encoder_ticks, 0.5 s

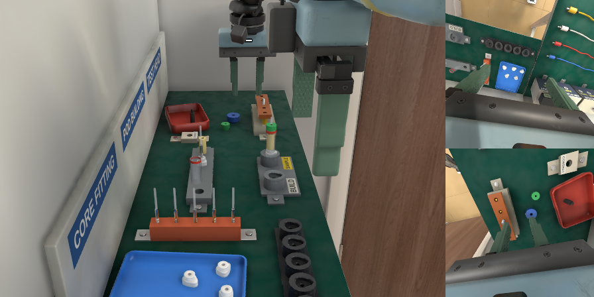R joints 82 62 -73 85 -102 82 -67, 500 -443 876, 0 0 -100, 100 -1 0, 37. L joints 100 22 -75 98 -96 103 -106, 468 71 1023, 0 0 -100, 0 100 0, 110. Torso joints 467. Base. Camera 553 461 1206, 0 -89 -46, -100 1 -1
2982,2751,1217,3017,893,2986,1284,37,3190,2303,1192,3166,955,3214,844,110,467,0,0,2048

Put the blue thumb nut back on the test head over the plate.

2973,2683,1212,2896,878,2957,1231,37,3190,2303,1192,3166,955,3214,844,110,467,0,0,2048
